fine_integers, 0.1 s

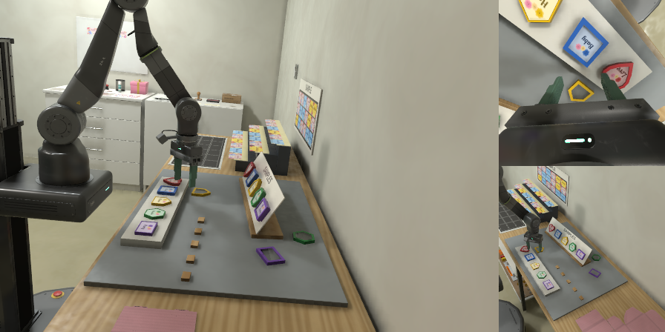R 435 19 68, 0 0 -100, -69 72 0, 69. Base. Camera 597 -1148 487, 3 96 -29, 99 0 10
43473,1869,6821,-11756,29083,3,6921,0,0,0

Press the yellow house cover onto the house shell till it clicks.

45430,3247,6359,-6649,30671,-18,6921,0,-21,0
